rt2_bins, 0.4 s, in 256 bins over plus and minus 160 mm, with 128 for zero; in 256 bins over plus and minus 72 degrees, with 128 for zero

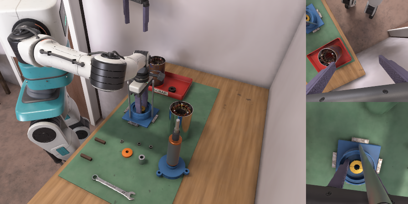R 413 -216 47, 0 0 -100, -65 -76 0, 45. L 463 125 302, 0 0 -100, -50 87 0, 125. Base. Camera 251 -954 737, 21 73 -65, 97 -26 2

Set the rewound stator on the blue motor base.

0 128 128 157 128 128 128 165 133 130 128 128 128 141 83 128 128 128
